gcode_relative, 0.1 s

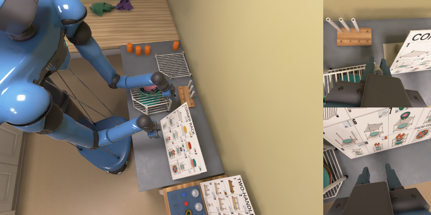R 491 -106 984, 33 6 -94, 18 -98 0, 44. L 581 136 1022, 51 0 -86, 0 -100 0, 18. Base. Camera 465 -427 1997, 4 44 -90, 100 6 7

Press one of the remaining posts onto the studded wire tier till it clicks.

T2 G91 G1 X0.3 Y0.3 Z-5.6 A0.0 B0.0 C0.0 S0.0
